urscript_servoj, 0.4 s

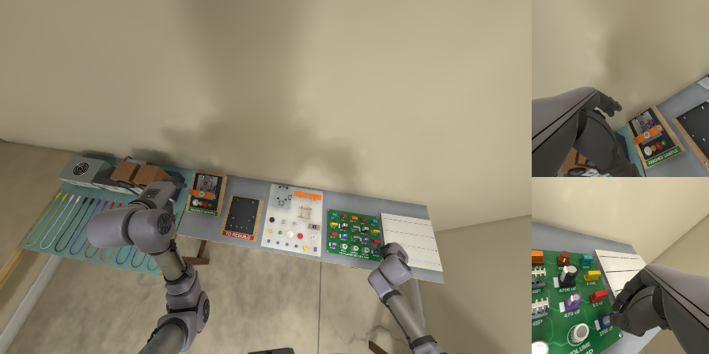R joints -38 31 97 -18 -53 96, 213 -528 69, 0 -2 -100, 42 -91 2, 4, tips 15 37 125, 21 56 125, 5 56 125, -11 40 66, -27 38 59. L joints 8 -1 139 2 -106 -9, 428 265 374, 7 6 -100, -99 15 -6, 96, tips 15 12 123, 26 -105 124, 5 -106 125, -16 -106 122, -40 -102 103. Torso joints 738. Base. Head -6 64. Camera 221 -6 930, 43 -4 -90, -10 -100 0
servoj([-0.6713, 0.5404, 1.6998, -0.3073, -0.9329, 1.6781]) # right
rq_move(245) # right
set_thumb([0.015, 0.037, 0.125]) # right
set_index([0.021, 0.056, 0.125]) # right
set_middle([0.005, 0.056, 0.125]) # right
set_ring([-0.011, 0.040, 0.066]) # right
set_little([-0.027, 0.038, 0.059]) # right
servoj([0.1384, -0.0165, 2.4219, 0.0299, -1.8576, -0.1611]) # left
rq_move(0) # left
set_thumb([0.015, 0.012, 0.123]) # left
set_index([0.026, -0.105, 0.124]) # left
set_middle([0.005, -0.106, 0.125]) # left
set_ring([-0.016, -0.106, 0.122]) # left
set_little([-0.040, -0.102, 0.103]) # left
set_torso([0.738])
set_base([0.000, 0.000, 0.0000])
set_head([-0.0994, 1.1220])

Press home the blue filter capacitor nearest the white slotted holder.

servoj([-0.6498, 0.5261, 1.6565, -0.2964, -0.8998, 1.6718]) # right
rq_move(246) # right
set_base([0.000, 0.000, -0.0001])
